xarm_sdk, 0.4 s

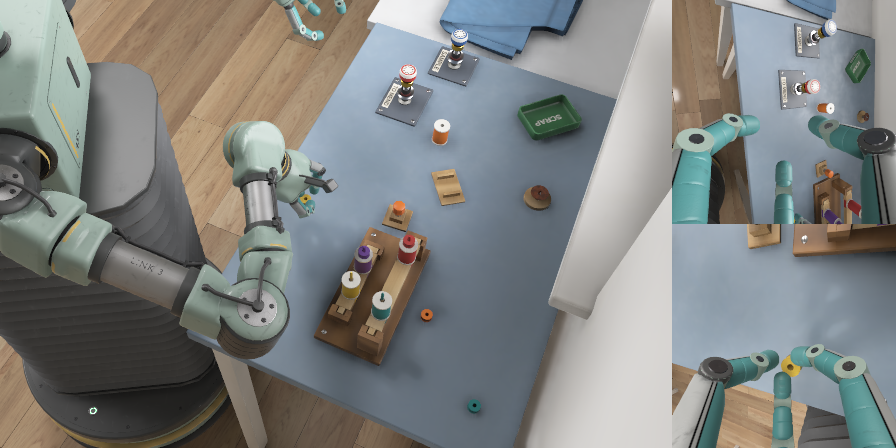R 461 -40 71, 34 21 -92, -79 -47 -40, 16, tips 0 -14 145, 16 7 146, -15 7 146. L 521 249 229, 55 0 -84, 84 -1 55, 54, tips 0 35 147, 30 -17 147, -30 -18 147. Camera 431 -798 1184, 6 53 -85, 99 -11 0
right.set_servo_cartesian([460.6, -40.2, 70.6, -156.4, 0.5, -59.0])
right.set_gripper_position(97)
right.move_thumb(0.0, -14.2, 145.1)
right.move_index(15.6, 7.0, 146.0)
right.move_middle(-15.5, 7.1, 146.0)
left.set_servo_cartesian([520.7, 249.2, 228.9, 146.7, -0.5, 89.8])
left.set_gripper_position(324)
left.move_thumb(0.0, 35.0, 146.7)
left.move_index(30.3, -17.4, 146.6)
left.move_middle(-30.5, -17.8, 147.1)

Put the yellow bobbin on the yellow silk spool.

right.set_servo_cartesian([499.5, -152.6, 117.3, -158.0, 0.1, -79.0])
right.set_gripper_position(7)
right.move_thumb(0.0, -13.8, 145.2)
right.move_index(9.7, 5.9, 144.1)
right.move_middle(-10.7, 5.8, 144.1)
left.set_servo_cartesian([520.6, 249.0, 229.0, 146.7, -0.5, 89.9])
left.set_gripper_position(325)
left.move_thumb(0.0, 34.7, 146.5)
left.move_index(30.0, -17.1, 146.8)
left.move_middle(-30.5, -17.9, 147.0)
